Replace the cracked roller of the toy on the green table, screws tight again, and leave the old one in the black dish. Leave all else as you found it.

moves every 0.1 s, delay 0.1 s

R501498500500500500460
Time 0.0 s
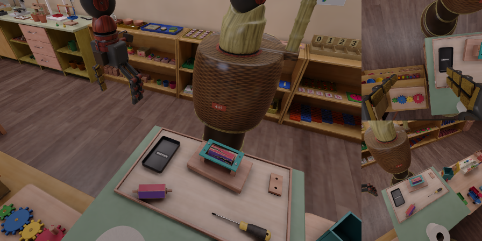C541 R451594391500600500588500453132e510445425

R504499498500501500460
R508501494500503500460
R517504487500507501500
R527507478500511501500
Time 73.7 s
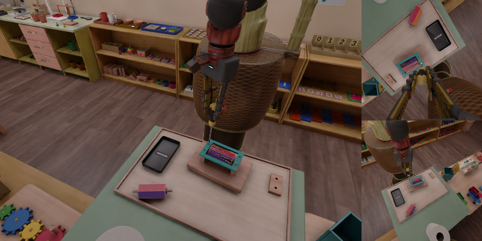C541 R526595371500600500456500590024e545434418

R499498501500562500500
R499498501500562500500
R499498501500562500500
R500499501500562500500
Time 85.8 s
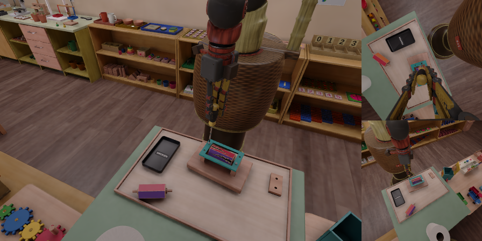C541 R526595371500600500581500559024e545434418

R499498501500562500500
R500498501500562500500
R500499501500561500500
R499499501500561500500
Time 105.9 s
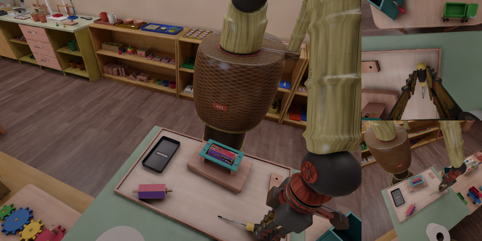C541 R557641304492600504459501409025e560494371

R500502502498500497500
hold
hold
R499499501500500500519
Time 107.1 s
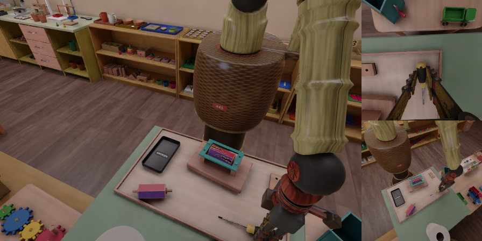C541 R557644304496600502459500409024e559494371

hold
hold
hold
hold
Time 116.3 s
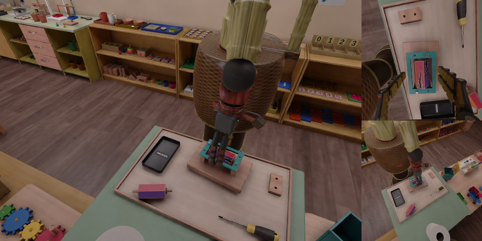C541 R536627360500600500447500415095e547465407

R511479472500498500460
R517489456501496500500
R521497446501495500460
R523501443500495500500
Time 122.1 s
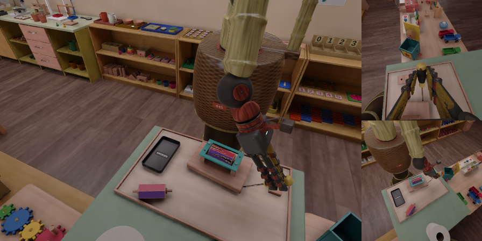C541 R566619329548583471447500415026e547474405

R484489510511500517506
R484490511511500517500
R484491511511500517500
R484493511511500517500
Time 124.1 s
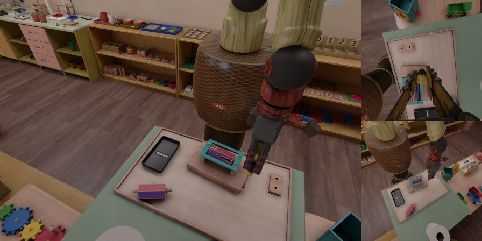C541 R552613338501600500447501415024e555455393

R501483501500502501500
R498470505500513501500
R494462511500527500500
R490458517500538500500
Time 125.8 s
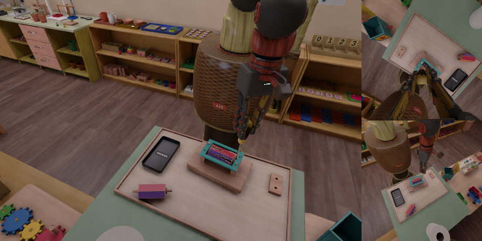C541 R545593350500600501402500479024e554441413

R500503498
R500503499
R500502500
R500501501
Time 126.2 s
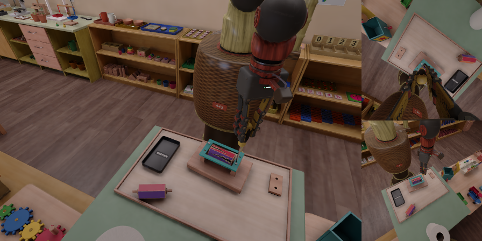C541 R545595348500600500402500479024e554442411

R500501501
R500502502
hold
hold
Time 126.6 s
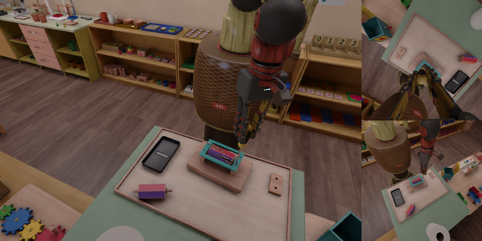C541 R546595348500600500402500479024e553442410

R500501502500488500500
R500501502500477500500
R500501503500472500500
R500501503500471500500
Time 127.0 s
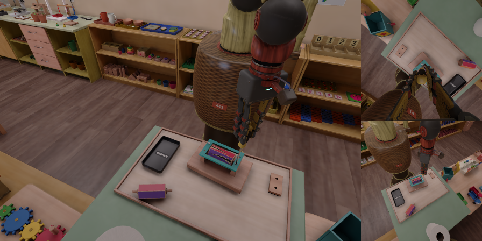C541 R546595348500600500407500464024e553442410

R500501503500470500500
R500501502500471500500
R500501502500471500500
R500501502500471500500
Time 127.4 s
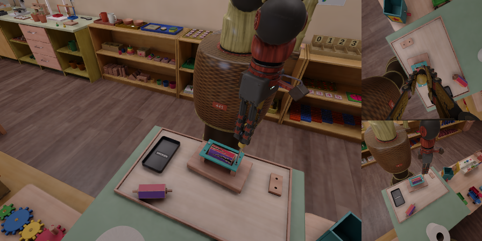C541 R546595349500600500429500429024e554442410

R500501503499471500500
R499500503499471500500
R499500502500471500500
R499500502500471500500
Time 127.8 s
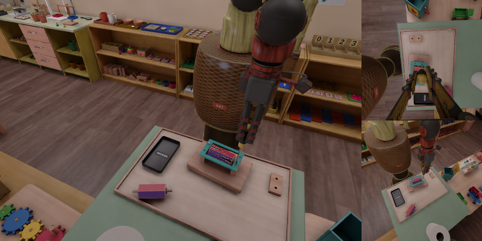C541 R546596349500600500464500407024e554442410

R500500502500470500500
R500500502499470500500
R500500502499471500500
R499500502499469500500
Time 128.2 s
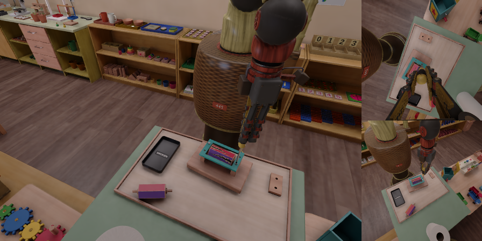C541 R546596349500600501506501400024e554442410

R499500502499458500500
R499500502500447499500
R499500501500441499500
R499500501499439499500e499503500
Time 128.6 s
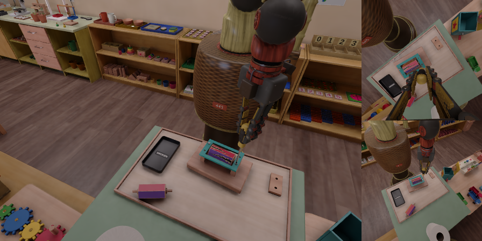C541 R546595350500600501560501420024e554442410

R499500502499439499500
R499500501499439499500
R499500501499439499500
R499500501500439499500
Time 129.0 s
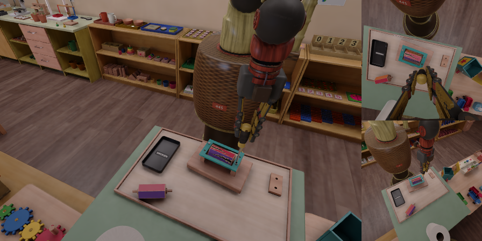C541 R545595350499600500600501495024e554442411

R499500501500439499500
R499500501500439499500
R500500501500439499500
R500500501500439499500
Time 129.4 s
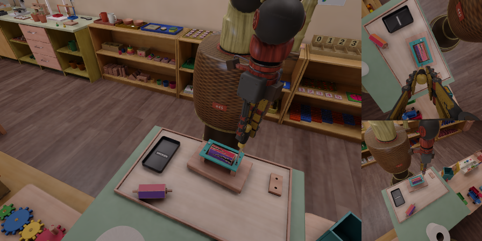C541 R545595349499600500568500573024e553442411

R500500501500438499500
R500500501500439499500
R501500501501439499500
R501500501501439499500
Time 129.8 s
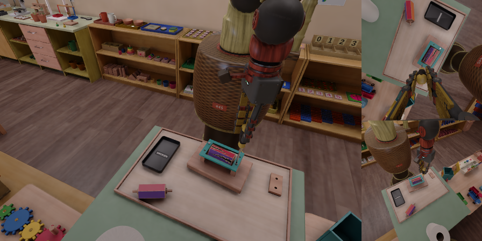C541 R545595349499600500487500599024e553442410

R501500501501439499500
R501500502500443499500
R501500502500463499500
hold
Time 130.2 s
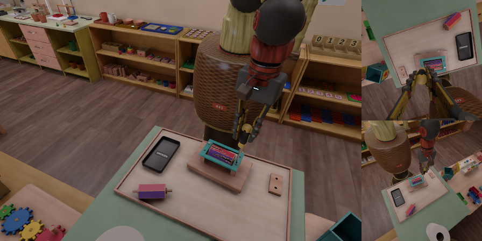C541 R545595348500600500416500555024e553442410

hold
hold
R499497502500498500500
R499494502500502500500
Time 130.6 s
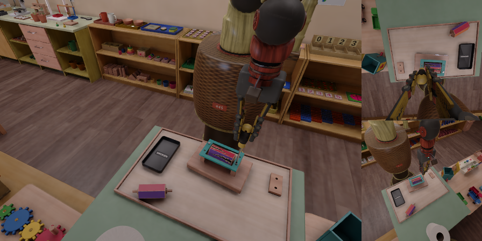C541 R545595348500600500410500544024e553442410

R499494501500524499500
R499496502500547499500
R499498502500559500500
R499498502500561500500
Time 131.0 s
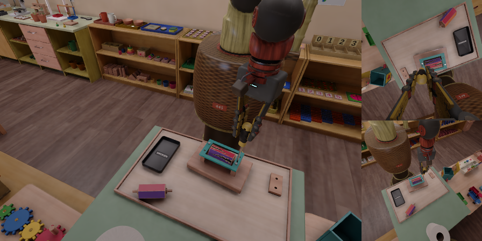C541 R545594349501600500437501578024e553441411

R499499502500561500500
R499499503500562500500
R500499503501562500500
R500498502500562500500
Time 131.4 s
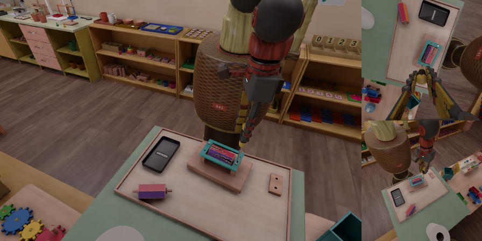C541 R545594349500600500521500598024e553441411

R500498502500562500500
R500498502500562500500
R501499502500562500500
R501499502500562500500
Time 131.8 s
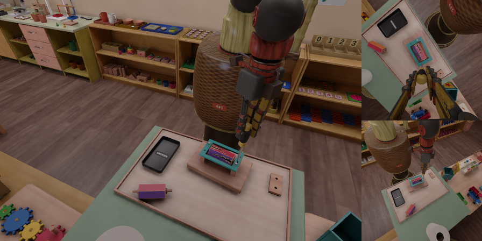C541 R545594349500600500590500544024e553440411

R501498502500562500500
R500498501500562500500
R500498501500561500500
R500498501500561500500
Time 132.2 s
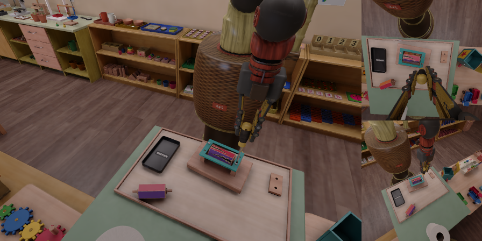C541 R545594349500600501590500457024e553440411

R501498500499562500500
R501499500499562500500
R500498500500562500500
R500498500500562500500
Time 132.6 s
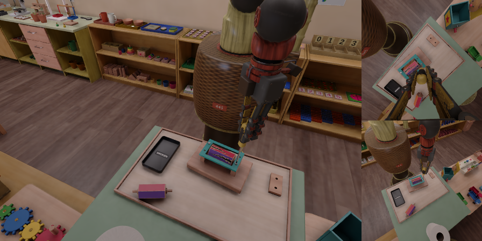C541 R546594349500600500524500403024e553440410

R499500500500562500500
R499502501499557500500
R500502502499534500500
R500503502500508500500
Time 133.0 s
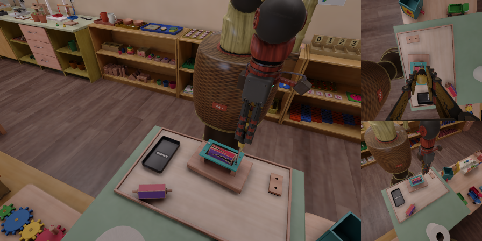C541 R545595349500600500444500417024e553441409

R500503502500490500500
R500503502500482500500
R500503503500478500500
R500503503500476500500
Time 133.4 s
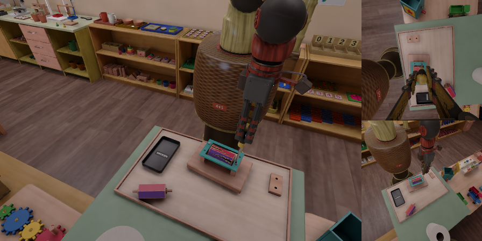C541 R546595349500600500456500410024e553441409

R500503503500472499500
R500503503500467499500
R500503503500456500500
R500503503500445500500
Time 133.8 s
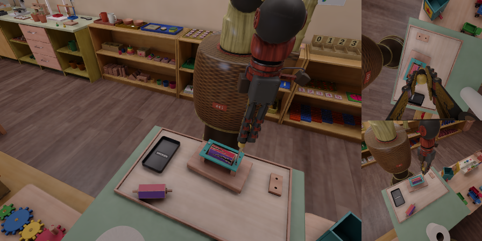C541 R546595349500600500497500400024e553441409

R499503503500440500500
R499503503500439500500
R498503503500439500500
R498503503500439500500
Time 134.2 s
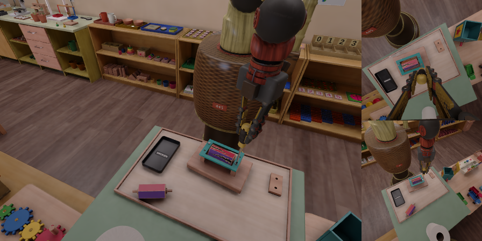C541 R546595349500600500573500431024e553441409

R498503502500439500500
R499503502499439500500
R499503502499439500500
R499503502499439500500
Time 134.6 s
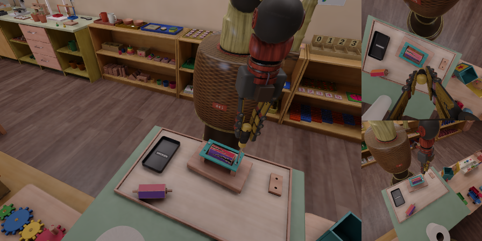C541 R545595349501600500599499511024e553440409

R499502501499439500500
R499502501499439500500
R499502501499439500500
R499502501499439500500
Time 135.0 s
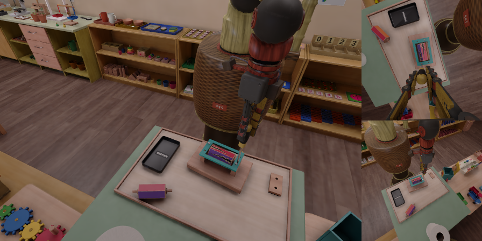C541 R545595349501600500556499583024e553440409

R500502501499439500500
R500502501499440500500
R500502501499439500500
R500502501499439500500
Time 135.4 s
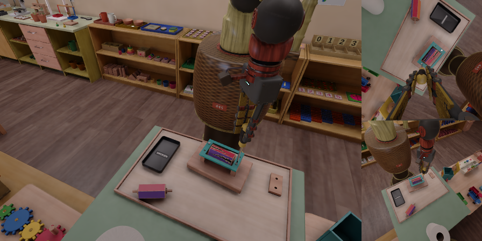C541 R545595349500600501474500597024e553440409

R500502501499439500500
R501502501499443500500
R501502501499463500500
R500502502499485500500
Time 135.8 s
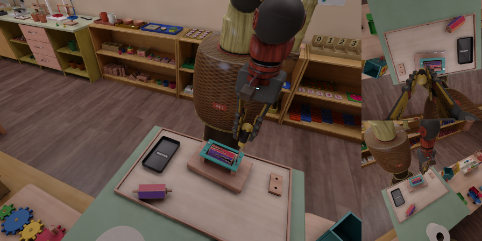C541 R545595348500600501412500548024e553441408

hold
hold
R500499501
R500497500499503500500
